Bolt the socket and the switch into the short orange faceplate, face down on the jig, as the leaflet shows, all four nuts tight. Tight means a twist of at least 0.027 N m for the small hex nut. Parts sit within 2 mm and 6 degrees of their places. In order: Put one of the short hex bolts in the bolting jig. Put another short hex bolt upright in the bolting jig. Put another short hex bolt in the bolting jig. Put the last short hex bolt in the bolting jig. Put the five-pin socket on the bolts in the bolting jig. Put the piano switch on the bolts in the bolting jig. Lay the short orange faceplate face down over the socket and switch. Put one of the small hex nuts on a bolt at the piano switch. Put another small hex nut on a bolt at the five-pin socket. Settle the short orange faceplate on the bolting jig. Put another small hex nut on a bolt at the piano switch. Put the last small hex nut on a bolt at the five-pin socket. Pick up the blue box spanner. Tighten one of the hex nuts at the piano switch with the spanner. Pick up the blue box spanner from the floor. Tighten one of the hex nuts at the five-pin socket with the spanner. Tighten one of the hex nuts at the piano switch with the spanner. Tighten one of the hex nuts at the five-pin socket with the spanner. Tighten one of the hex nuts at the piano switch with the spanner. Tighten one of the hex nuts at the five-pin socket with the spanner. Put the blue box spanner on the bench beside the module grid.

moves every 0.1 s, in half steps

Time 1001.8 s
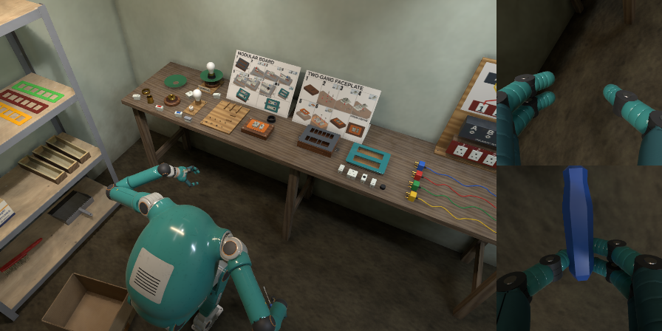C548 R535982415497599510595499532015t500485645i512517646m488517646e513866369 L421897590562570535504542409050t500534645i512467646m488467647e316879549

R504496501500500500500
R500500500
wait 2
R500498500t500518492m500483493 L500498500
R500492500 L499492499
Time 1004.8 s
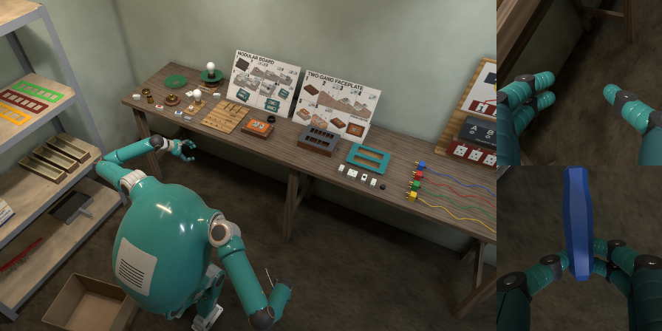C548 R535929416498599510595499532015t500485645i512517646m488517646e510821361 L421843590563569536505542409050t500534645i512467646m488467647e316825547

R501462501e500468497 L501462501e500464500
R500462500e497468497 L501462501e501464499
R500458500e497462497 L500456500e501458499
R500456500e498462496 L500454500e500456497
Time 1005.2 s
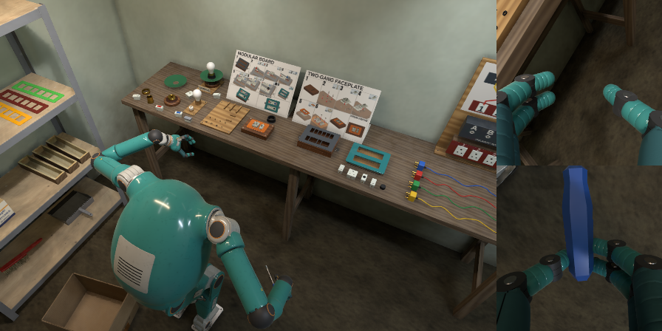C548 R535922416498599511595499532015t500485645i512517646m488517646e509814360 L421836591563569536505542409050t500534645i512467646m488467647e317816547

R500454500e498460496 L500454500e500456497
R500454500e497460494 L500454500e500456497
R500454500e497462494 L500454500503502500500e500454497
R501456501e497464494 L501456499e500458497
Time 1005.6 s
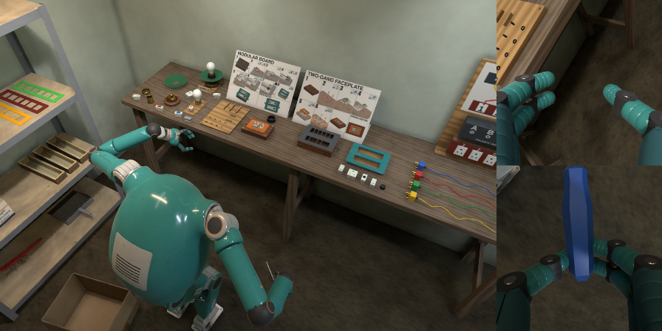C548 R535910416498599510595499532015t500485645i512517646m488517646e509805359 L421824591563569536505543410050t500534645i512467646m488467647e317806547

R501460501e496466496 L500460500500500500500e501460496
R500456500e496464496 L500456500e501456496
R500454500e496464493 L500454500e501456496
R499460499e494468494 L500462500e503462494
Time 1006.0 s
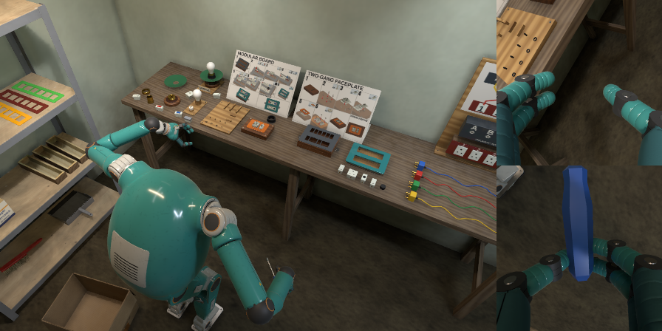C548 R536901416498599511595498532015t500485645i512517646m488517646e508797358 L421814590563569536505543410050t500534645i512467646m488467647e317797546

R499468499e493474496 L500468500e503466491
R500474497e493480496 L501474499e503468489
R498480496e494486497 L500486497499500501500e503476491
R497488497499500501500 L499494499e503488494
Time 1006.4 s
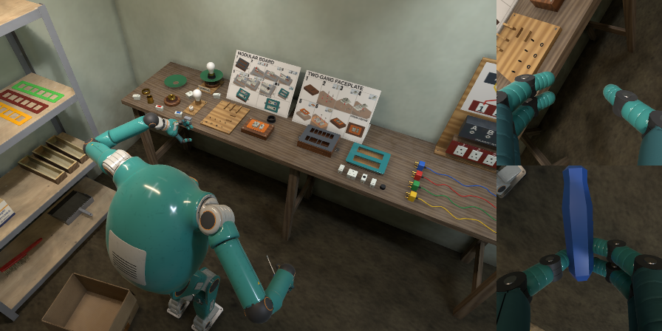C548 R535895415498599511595499532015t500485645i512517646m488517646e506793358 L421809590563569536505543410050t500534645i512467646m488467647e318790544

R496496496 L500502500499500501500
hold
R500498500500500500500 L500498500
hold
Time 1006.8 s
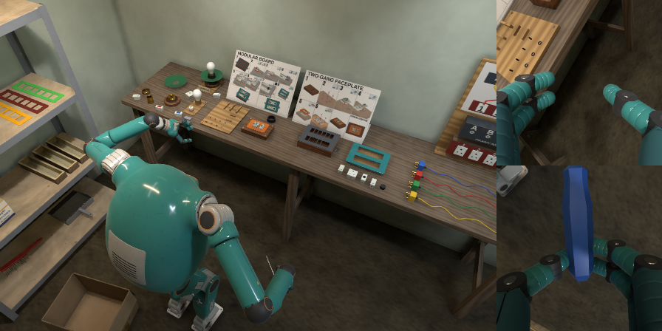C548 R535895415497599510595500532015t500485645i512517646m488517646e506792357 L421810590562570535504542409050t500534645i512467646m488467647e318791544

hold
R505494515 L500494497501502501500
R512490534501500499500 L500492494503504506500
R524484559503500494500 L504488490507508510500
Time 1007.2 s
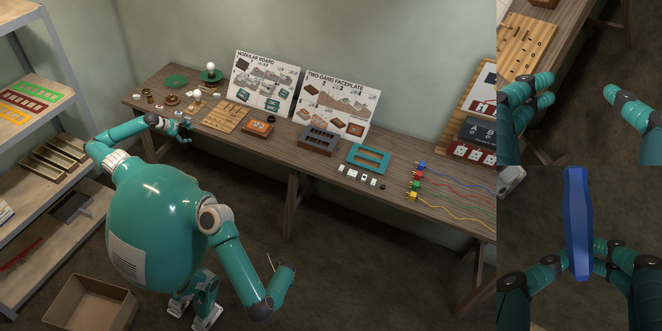C548 R536894418497599510595499532015t500485645i512517646m488517646e507794359 L421809590562570535502543410050t500534645i512467646m488467647e318789544

R533476584504502493500t500517493i500481491 L505486486509512514500
R538472599506502494500 L504482482510514515500
R541470608506500494500 L504480482512516517500
R542470609505500491500i500484494m500487496 L505482480512518520500
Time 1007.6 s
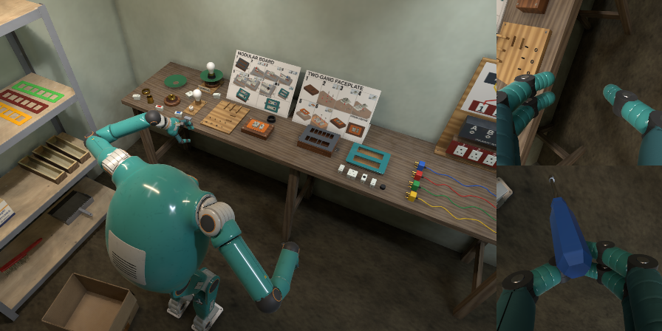C548 R545888442503599514595493532000t500497641i512504640m488505641e515801368 L422805586556575535485550415050t500534645i512467646m488467647e319784548

R541470611505502491500t500510495i500495500m500494499 L505480480510518518500
R537466609506502494500t500494505i500509506m500507505 L505480480510518518500
R532460608506502494500t500495505i500505505m500504504 L505482480510518518500
R524452606506504494500t500497504i500503504m500502503 L505482480510518518500
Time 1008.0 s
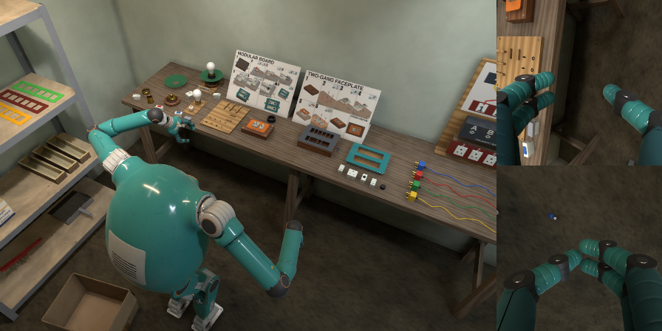C548 R552881463508598517595487530000t500494644i512508645m488508645e524808384 L423802582551580533469553421050t500534645i512467646m488467647e323778553

R514442604506506494500t500501502i500499502m500498502 L504482482509518520500
R498430598506508497500i500496501m500496501 L505480480508520518500
R485420588506510497500t500502499i500498499m500499499 L504482479508520518500
R474412574504512498500t500511495i500491496m500492496 L504482479509520517500
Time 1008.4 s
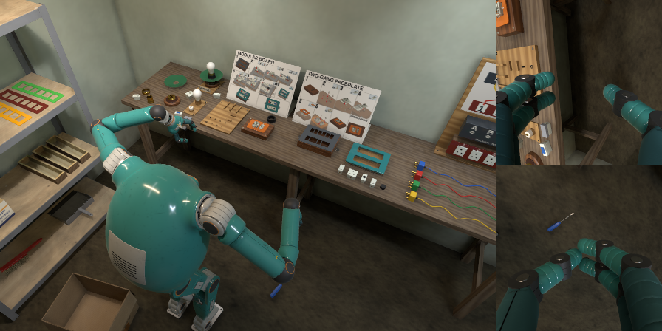C548 R551864486512597520596483523000t500495645i512506646m488506646e530811399 L424798577543585532449552431050t500534645i512467646m488467647e328773557

R461406562504514501500t500517490i500486493m500487493 L505482480509520517500
R449404551503514503500t500520489i500484493m500484493 L505482480508520518500
R443402542503514503500 L505482480506520517500
R440402537503514503500e534472557 L505482480506520517500
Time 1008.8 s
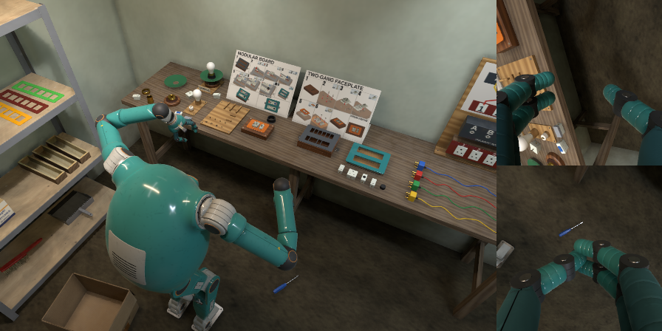C548 R540843497513597522598484512000t500499643i512503645m488503645e534811412 L425794572536588530433547443050t500534645i512467646m488467647e333769561

R439402533502516504500t500515491i500488494m500488494e554438557 L505482480505520518500
R437402531502516504500t500513493i500490495m500490495e561416561 L505482480505520518500
R437404531503514506500e558406566 L505482483506520517500
R436402530503514506500e550400572 L504482482506520517500
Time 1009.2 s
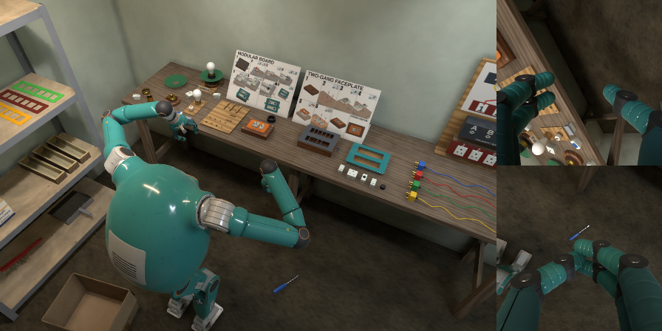C548 R527822504514597522599486500000t500499644i512503645m488503645e546795426 L426790568529591529419540456050t500534645i512467646m488467647e341766565

R437402528500516506500t500513493e539396578 L505482480505520518500e531472513
R443406528500516506500t500512493e526398577 L505482480503520517500e523458511
R447418527502514507500e514408569 L505486483503518514500e517458508
R459440519502510504500e507428548 L503490489502514510500e511470505
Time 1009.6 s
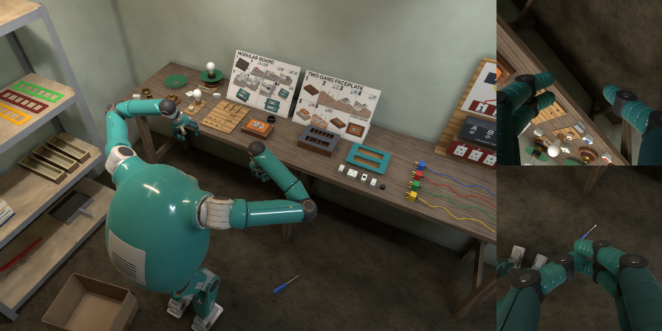C548 R515805509514597521599488490000t500498644i512503645m488503645e551774442 L427787564523593528410531468050t500534645i512467646m488467647e347759568

R475460512t500513493e503448525 L501492493500508506500e504478501
R489482506500502503500e502474510 L501498496500504503500
hold
Rt500512493 L500500500
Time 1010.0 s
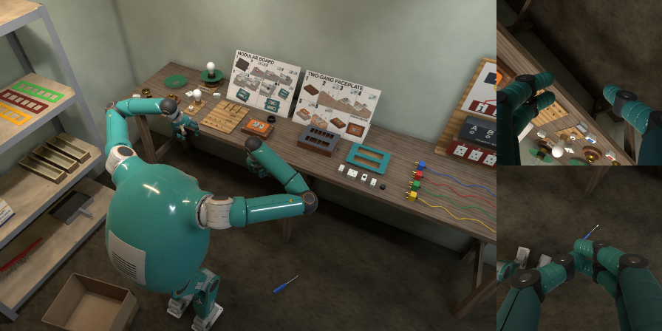C548 R512800511513597521599489487000t500498644i512503645m488503645e552767446 L427787563521594527408529472050t500534645i512467646m488467647e347756568

hold
hold
Rt500513493
hold
hold
Rt500512493
hold
hold
Rt500513493
hold
hold
Rt500512493
hold
hold
Rt500513493
hold
hold
Rt500512493
hold
hold
Rt500513493
hold
hold
Rt500512493
hold
hold
Rt500513493
hold
hold
Rt500512493
hold
hold
Rt500513493
hold
hold
Rt500512493
hold
hold
Rt500513493
hold
hold
Rt500512493
hold
hold
Rt500513493
hold
hold
Rt500512493
hold
hold
Rt500513493
hold
hold
Rt500512493
hold
Rt500513493
hold
hold
Rt500512493
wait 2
Rt500513493
B501499500
B501497500
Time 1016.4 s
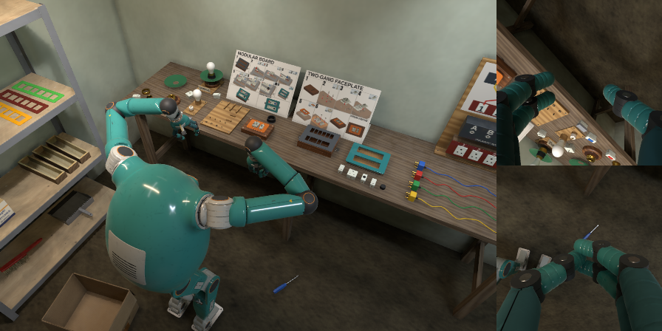C548 R512799511513597521599489487000t500499644i512503645m488503645e552767446 L427786563521594527408529472050t500534645i512467646m488467647e347756568

B501495500
Rt500512493 B500493500
B500491500
Rt500513493 B501489500
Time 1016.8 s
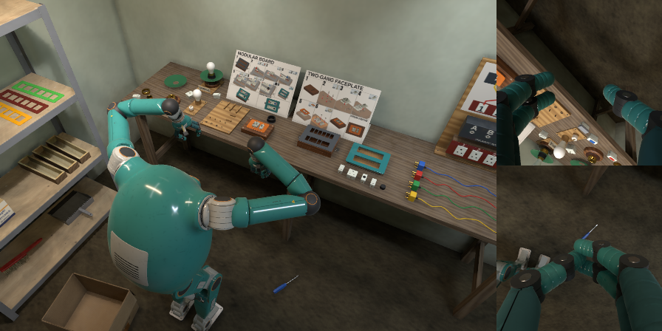C548 R515799509513597521599489487000t500499644i512503645m488503645e555767445 L429786562521594527408529472050t500534645i512467646m488467647e350756567

B501487500
B501485500
Rt500512493 B502483500
B502481500
